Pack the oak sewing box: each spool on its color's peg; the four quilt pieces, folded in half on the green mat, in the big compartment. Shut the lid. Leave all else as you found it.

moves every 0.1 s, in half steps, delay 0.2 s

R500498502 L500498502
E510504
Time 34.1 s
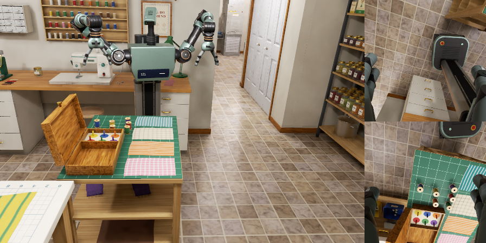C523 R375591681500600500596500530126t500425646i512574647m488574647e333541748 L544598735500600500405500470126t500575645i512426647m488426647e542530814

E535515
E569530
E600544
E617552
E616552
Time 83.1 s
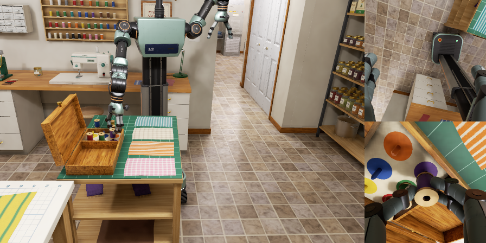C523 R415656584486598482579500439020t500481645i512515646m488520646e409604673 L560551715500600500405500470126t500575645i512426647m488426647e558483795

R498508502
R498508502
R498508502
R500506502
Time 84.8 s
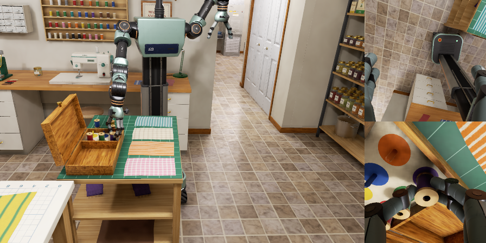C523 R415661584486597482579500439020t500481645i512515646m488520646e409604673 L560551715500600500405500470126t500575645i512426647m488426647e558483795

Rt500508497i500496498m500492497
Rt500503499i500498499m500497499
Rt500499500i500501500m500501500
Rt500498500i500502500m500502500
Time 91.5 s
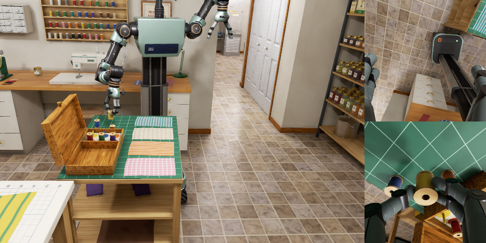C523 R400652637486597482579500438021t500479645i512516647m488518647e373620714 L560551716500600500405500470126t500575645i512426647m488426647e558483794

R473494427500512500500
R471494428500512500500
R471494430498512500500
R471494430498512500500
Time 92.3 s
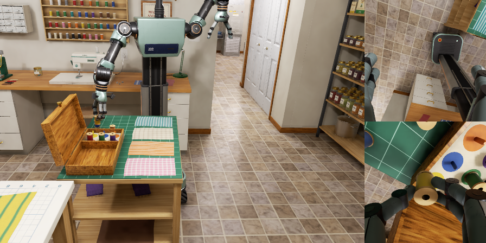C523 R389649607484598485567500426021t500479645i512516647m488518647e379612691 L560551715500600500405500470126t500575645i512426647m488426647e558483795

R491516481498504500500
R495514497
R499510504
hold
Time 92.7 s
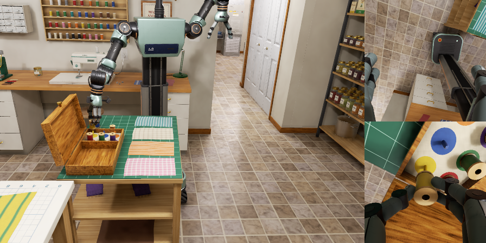C523 R385651598483598486563500423021t500479645i512516647m488518647e383609684 L560551715500600500405500470126t500575645i512426647m488426647e558483795

R500498502
hold
hold
R500502502
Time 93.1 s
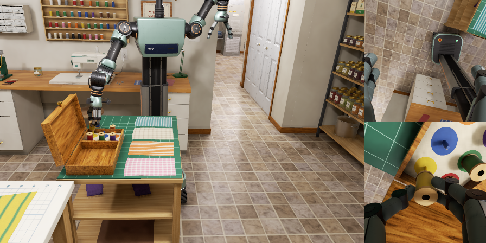C523 R385653598483597486563500423021t500479645i512516647m488518647e383609684 L559551716500600500404500470126t500575645i512426647m488426647e558483795

R502506502
R502508502
R500508502
R500508502
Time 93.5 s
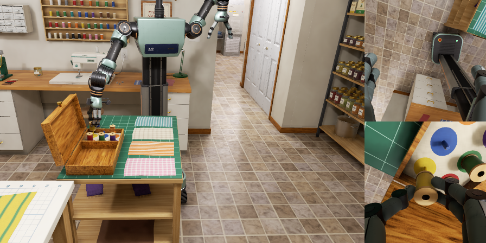C523 R386654598483597486563500423021t500479645i512516647m488518647e384609684 L560551715500600500405500470126t500575645i512426647m488426647e558483795

R500508502
R500508502
R498508502
R498508502
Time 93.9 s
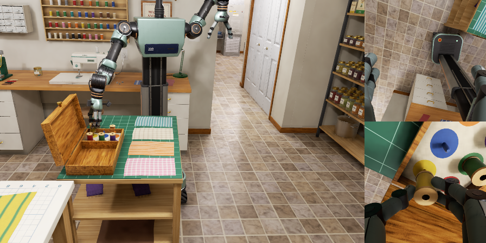C523 R386656598483597486563500423021t500479645i512516647m488518647e384610684 L560551715500600500405500470126t500575645i512426647m488426647e558483795

R500506502
R500508502
R500508502
R498508502
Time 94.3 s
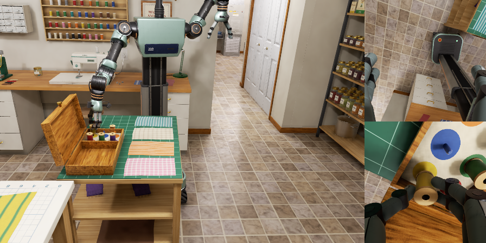C523 R386658598483597486563500423021t500479645i512516647m488518647e385610685 L560551715500600500405500470126t500575645i512426647m488426647e558483795

R498506502
R498506502
R500508502
hold
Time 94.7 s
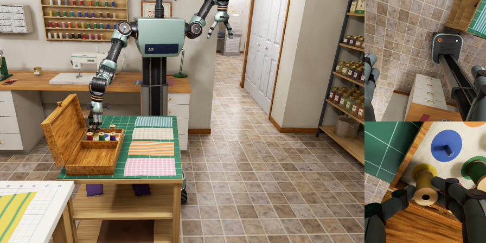C523 R386660598483597486563500423021t500479645i512516647m488518647e385610685 L560551715500600500405500470126t500575645i512426647m488426647e558483795

hold
hold
Rt500506498i500496498m500495498
Rt500501500i500499500m500499500
Rt500499500i500501500m500501500
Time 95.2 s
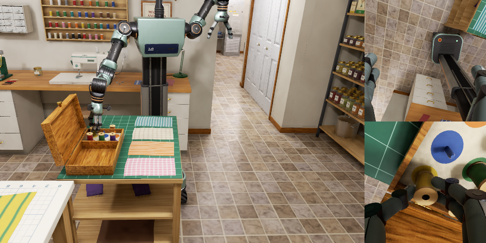C523 R386661598483597486563500423021t500479645i512516647m488518647e385611685 L560551715500600500405500470126t500575645i512426647m488426647e558483795

Rt500497500i500503500m500503500
Rt500496500i500504500m500504500
Rt500493500i500510500m500508500
Ri500510500m500508500
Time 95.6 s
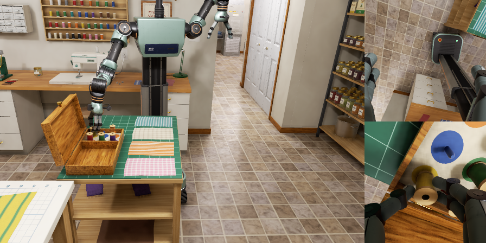C523 R386661598483597486563500423026t500477646i512518647m488520647e385611685 L560551715500600500405500470126t500575645i512426647m488426647e558483795

hold
Rt500499500
hold
hold
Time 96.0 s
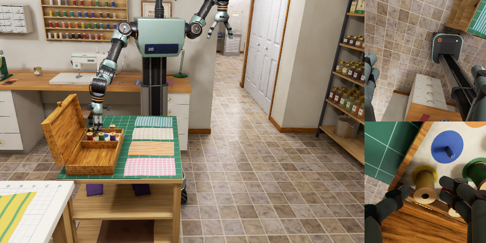C523 R386661598483597486563500423041t500470646i512528647m488528647e385611685 L560551715500600500405500470126t500575645i512426647m488426647e558483795

hold
R500490502t500497500i500503500m500503500
R500478502
R499462504t500497500i500503500
R497450509
R496456525500496500500
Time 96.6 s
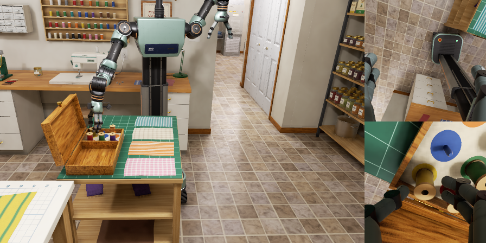C523 R386658598483597486563500423046t500468646i512531647m488531647e385610685 L560551715500600500405500470126t500575645i512426647m488426647e558483795

R493470546500492500500
R488488567500490500500
R486500577500490500500
R484506581500488500500
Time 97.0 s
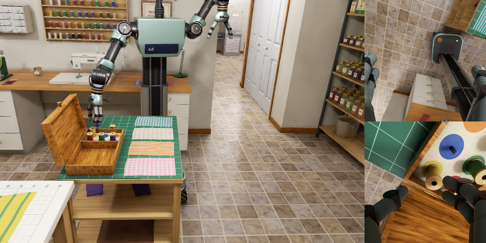C523 R385651604483597485566500425047t500467646i512532647m488532647e379611688 L560551715500600500405500470126t500575645i512426647m488426647e558483795

R484506583502488500500
R486506583502488500500
R486508581502488500500
R486508581500488498500
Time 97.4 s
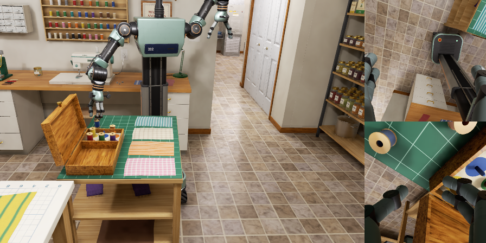C523 R382652621484597483572500431047t500467646i512532647m488532647e364610702 L559551716500600500405500470126t500575645i512426647m488426647e558483795

R487512577500488498500
R491526560502490500500
R494544539502494500500
R497554519
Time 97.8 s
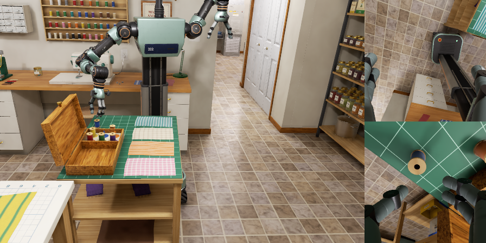C523 R379655638486597482578500438048t500467646i512532647m488532647e346599714 L559551716500600500405500470126t500575645i512426647m488426647e558483795

R499558508
R502542502
R500526502
hold
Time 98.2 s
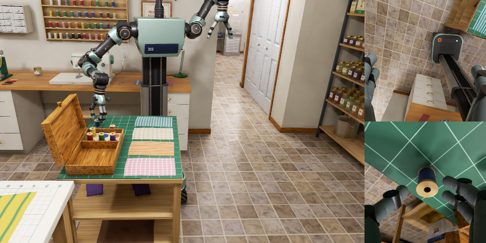C523 R379666641486597483579500439048t500467646i512532647m488532647e348602720 L560551715500600500405500470126t500575645i512426647m488426647e558483794

R500502502
hold
hold
Rt500504500i500496500m500495500
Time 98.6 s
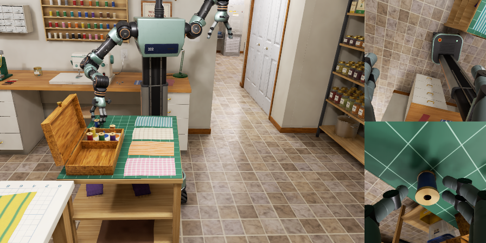C523 R379669641486597482579500439048t500467646i512532647m488532647e350605722 L559551715500600500405500470126t500575645i512426647m488426647e558483794

Rt500505500i500495500m500494500
Rt500505500i500495500
Rt500505500i500495500m500494500
Rt500505500i500495500m500494500
Rt500505500i500495500m500494500
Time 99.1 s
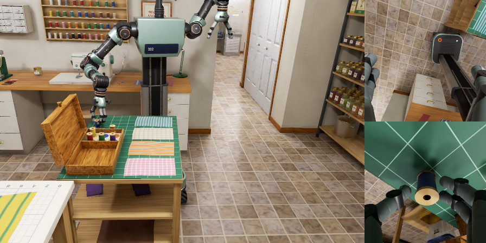C523 R379669641486597482579500439038t500472646i512527647m488526647e350605722 L560551715500600500405500470126t500575645i512426647m488426647e558483794

Rt500505500i500495500m500494500
Rt500505500i500495500m500494500
Rt500505500i500495500m500494500
Rt500501500i500495500m500499499
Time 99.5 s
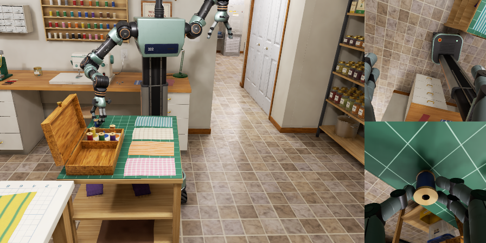C523 R379669641486597482579500439026t500478646i512521647m488520647e350605722 L560551715500600500405500470126t500575645i512426647m488426647e558483794

Ri500495500
Rt500504498i500498499m500495498
Rt500509497i500497498m500492498
Rt500511497i500496498m500491498
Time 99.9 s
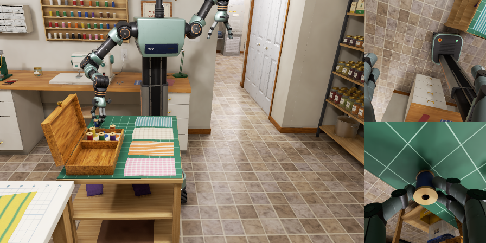C523 R379669641486597482579500439023t500478646i512518647m488519647e350605722 L560551715500600500405500470126t500575645i512426647m488426647e558483794

Rt500510497i500495498
Rt500509497
hold
hold
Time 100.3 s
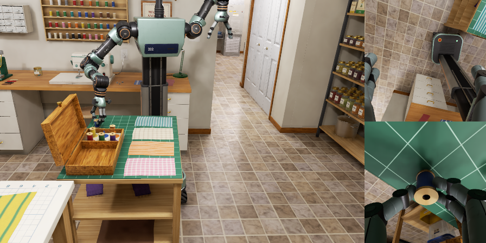C523 R379669641486597482579500439021t500480646i512518646m488518647e350605722 L559551715500600500405500470126t500575645i512426647m488426647e558483794

R498490502
R498478502
R500460502
R500444502
R502434498
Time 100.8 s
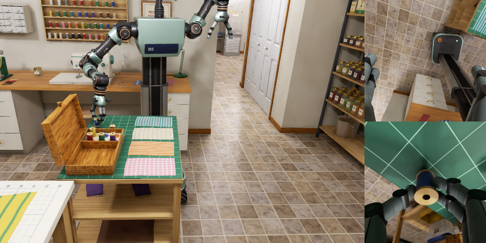C523 R379666641486597482579500439021t500480646i512518646m488518647e349603721 L560551715500600500405500470126t500575645i512426647m488426647e558483794

R505432491
R514446472
R523468454
R533486438
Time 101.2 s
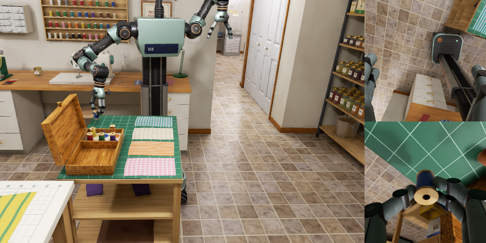C523 R379653639486597482579500439021t500480646i512518646m488518647e342594716 L559551715500600500405500470126t500575645i512426647m488426647e558483794

R536492432t500509497i500494498m500490497
R538494429t500510497i500493498
R538494429t500511496m500489496
R538494431t500512496i500492498
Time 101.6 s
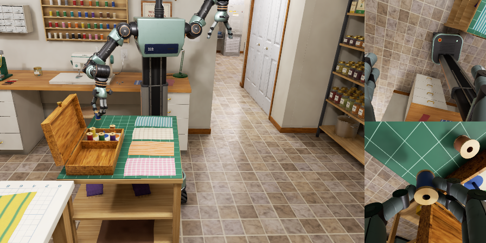C523 R386650626487598483579500439021t500480646i512518646m488518647e358608708 L559551715500600500405500470126t500575645i512426647m488426647e558483794

R536494432
R534494432
R536496432
R530504447
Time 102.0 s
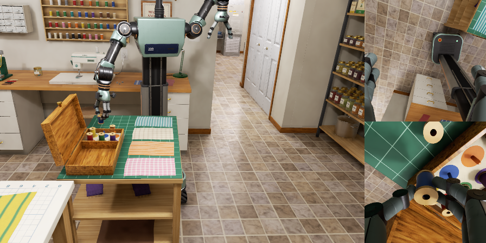C523 R394649610486598483579500439020t500480646i512517647m488518647e378614695 L560551715500600500404500470126t500575645i512426647m488426647e558483795

R521510462
R509514480
R501516496
R498510502
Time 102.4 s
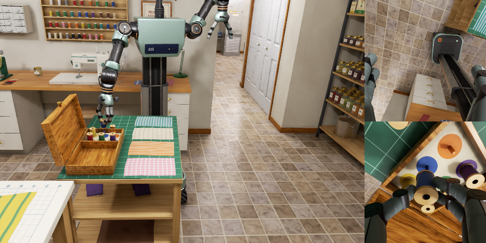C523 R400651599486598483579501439020t500480646i512517647m488518647e390613686 L560551715500600500405500470126t500575645i512426647m488426647e558483795

hold
hold
hold
R500502502
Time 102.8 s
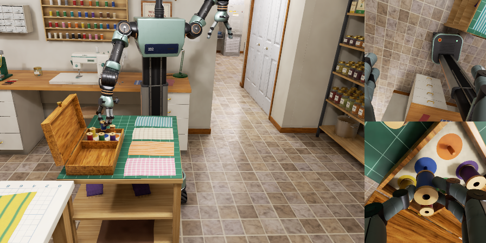C523 R400653599486597482579500439020t500480646i512517647m488518647e391613685 L559551716500600500404500470126t500575645i512426647m488426647e558483795

R500506502
R498508502
R498508500
R498508502
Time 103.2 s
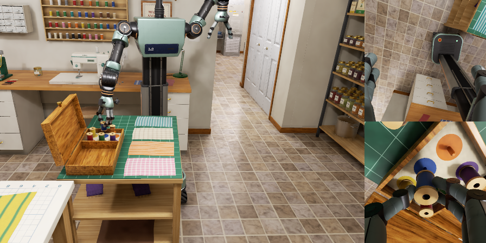C523 R400654599486597482579500439020t500480646i512517647m488518647e392613686 L560551715500600500405500470126t500575645i512426647m488426647e558483795

R500508502
R500508502
R500508502
R500508502
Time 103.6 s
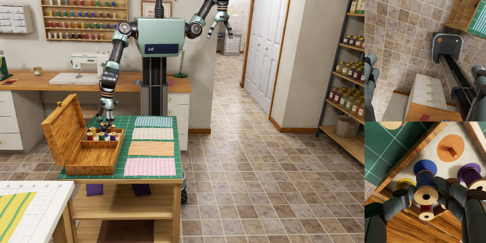C523 R400656599486597482579500439020t500480646i512517647m488518647e392613686 L560551715500600500405500470126t500575645i512426647m488426647e558483795

R498508502
R498510502
R498510502
R500508502
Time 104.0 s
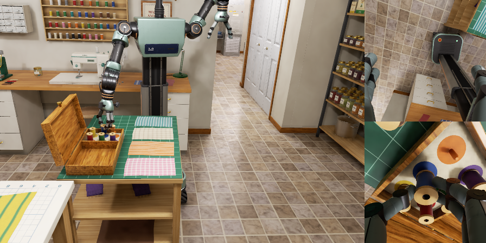C523 R400658599486597482579500439020t500480646i512517647m488518647e392614686 L560551715500600500405500470126t500575645i512426647m488426647e558483795

R500506502
R500508502
R498508502
R498506502
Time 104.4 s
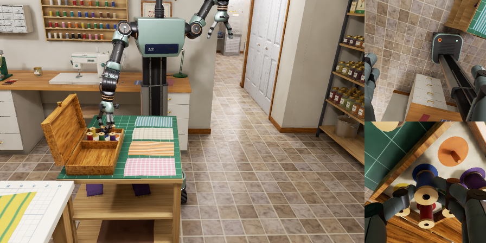C523 R400660599486597482579500439020t500480646i512517647m488518647e392614687 L560551715500600500405500470126t500575645i512426647m488426647e558483795

hold
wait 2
Rt500506498i500496499m500495499
R500498502t500499500i500499500m500499500
Rt500498500i500501500m500501500
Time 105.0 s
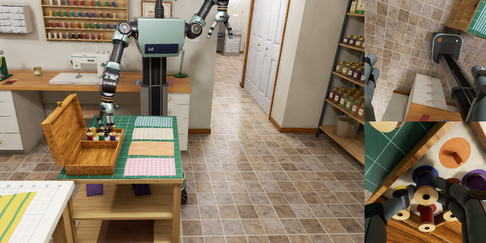C523 R400662599486597482579500439020t500480646i512517647m488518647e393614687 L560551715500600500405500470126t500575645i512426647m488426647e558483795

Rt500498500i500503500m500503500
Rt500497500i500504500m500504500
Rt500493500i500509500m500509500
Rt500493500i500509500
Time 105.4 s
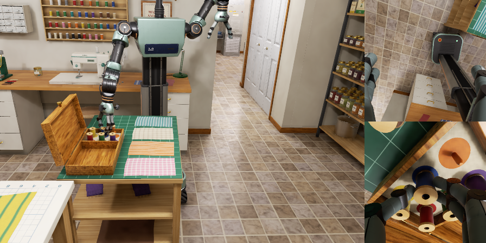C523 R400662599486597482579500439025t500478646i512519647m488519647e393614687 L560551715500600500405500470126t500575645i512426647m488426647e558483795

Rm500506499
hold
Ri500501500
hold
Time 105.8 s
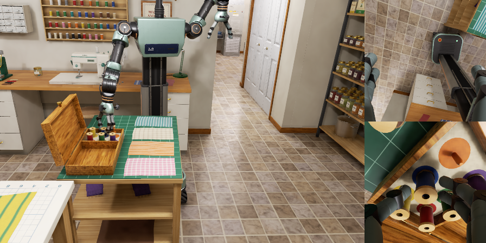C523 R400662599486597482579500439040t500471646i512528647m488527647e393614687 L560551715500600500405500470126t500575645i512426647m488426647e558483795

hold
R498488502t500497500i500503500m500503500
R500478502
R500460502m500503500
R501450506500498500500
R503454518500492500500
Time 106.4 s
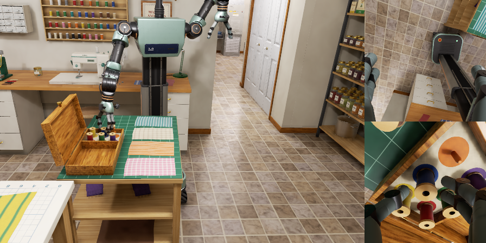C523 R400660599486597482579500439045t500468646i512530647m488530647e392614687 L560551715500600500405500470126t500575645i512426647m488426647e558483795

R505470534500484500500
R507488547500476500500
R510502553500472500500
R511508557502472500500
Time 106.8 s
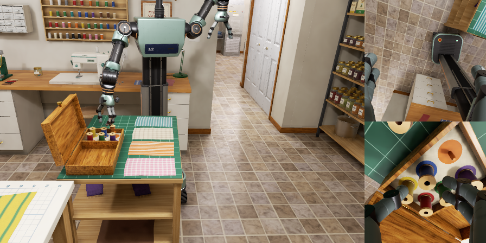C523 R401651602487597481583500444047t500467646i512531647m488532647e390614688 L560551715500600500405500470126t500575645i512426647m488426647e558483795

R513508557502472500500
R512508555500472500500
R512512553500472498500
R509528543500478498500
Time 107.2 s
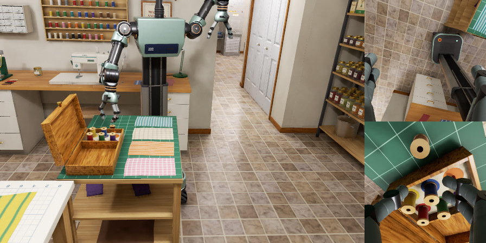C523 R403652614491597479592500462047t500467646i512531647m488532647e384618698 L560551716500600500405500470126t500575645i512426647m488426647e558483795

R504544528500486500500
R502556516
R501558506
R500546502
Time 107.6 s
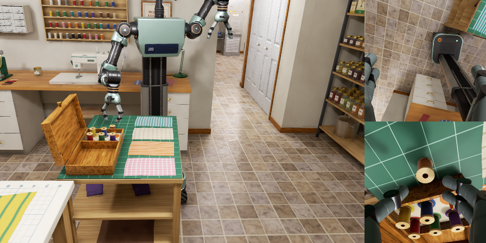C523 R405658622495597478597500477047t500467646i512531647m488532647e381621707 L560551716500600500405500470126t500575645i512426647m488426647e558483795

R498528500
R498512502
hold
hold
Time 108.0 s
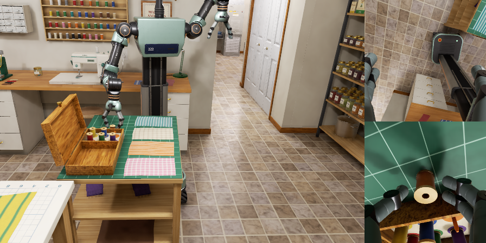C523 R405668623495597478598500478047t500467646i512531647m488532647e383623710 L560551715500600500405500470126t500575645i512426647m488426647e558483795

hold
Rt500505500i500495500m500496500
Rt500506500i500494500m500495500
Rt500506500m500495500
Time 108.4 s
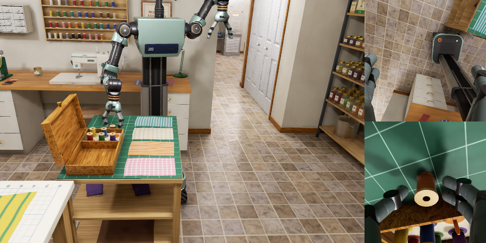C523 R405669623495597478598500478047t500467646i512531647m488532647e383623711 L560551715500600500405500470126t500575645i512426647m488426647e558483795

Rt500506500i500494500m500495500
Rt500506500i500494500m500495500
Rt500506500i500494500m500495500
Rt500506500i500494500m500495500
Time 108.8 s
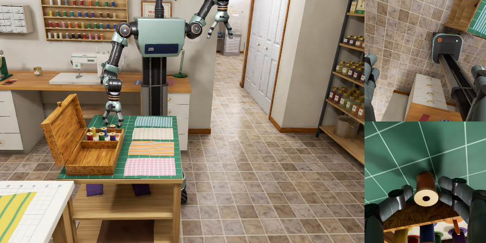C523 R405669623495597478598500478033t500475646i512524647m488526646e383623711 L560551715500600500405500470126t500575645i512426647m488426647e558483795

Rt500506500i500494500m500495500
Rt500501500i500494500m500500501
Rt500502499i500498499m500499500
Rt500507497i500497498m500495498
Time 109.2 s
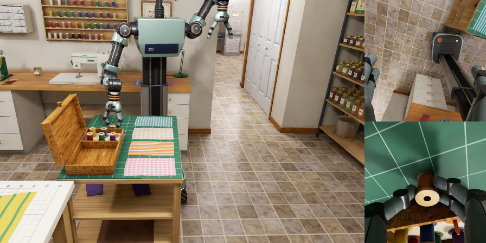C523 R405669623495597478598500478023t500480646i512518647m488522647e383623711 L560551715500600500405500470126t500575645i512426647m488426647e558483795

Rt500511496i500495498m500492497
Rt500509497
hold
Rm500492498
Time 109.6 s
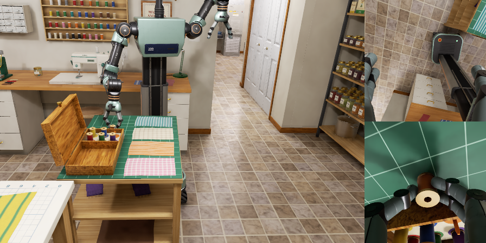C523 R405669623495597478598500478020t500482645i512516646m488522647e383623711 L560551715500600500405500470126t500575645i512426647m488426647e558483795

hold
Rt500508497
R500496500m500491497
R500490500t500509497
R500480502
R498462502i500495498
R498446502
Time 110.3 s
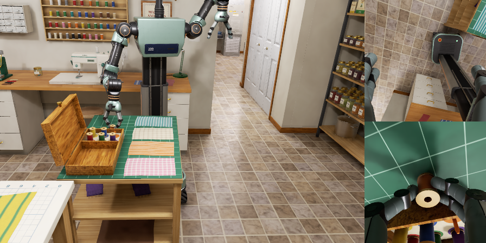C523 R406668623495597478598500478019t500482645i512516646m488522646e383623710 L560551715500600500405500470126t500575645i512426647m488426647e558483795

R500434500m500490497
R501434496
R506448485502510500500t500510496
R512466472502518500500
